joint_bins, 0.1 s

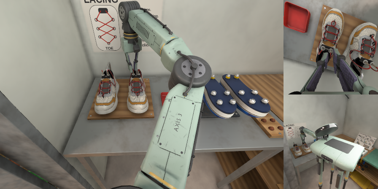R joints 49 109 -80 64 103 -107 15, 812 -153 194, 1 0 -100, -6 100 0, 14. Torso joints 605. Base. Head -17 41. Camera 236 -25 522, 72 -22 -66, -29 -96 0

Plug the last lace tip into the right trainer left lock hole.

128 128 128 128 128 128 128 29 128 128 128 128 128 128
